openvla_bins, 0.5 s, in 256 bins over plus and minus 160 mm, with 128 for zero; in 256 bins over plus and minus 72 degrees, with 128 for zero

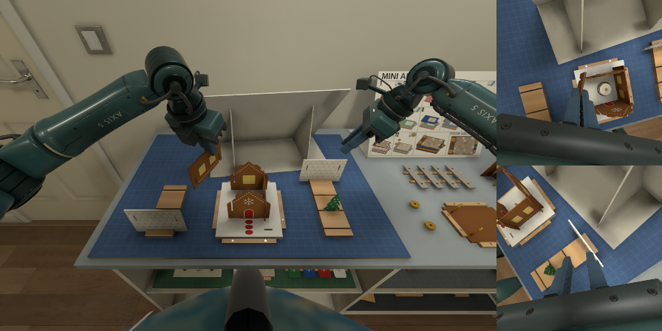R 263 -54 540, -42 55 72, 41 -60 69, 24. L -91 -39 492, 15 49 86, 90 28 -32, 2. Base. Head 0 43. Camera 502, 0 -73 -68

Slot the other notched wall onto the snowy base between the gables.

168 142 163 130 102 108 55 162 139 130 129 103 106 1 128 128 128 128 128
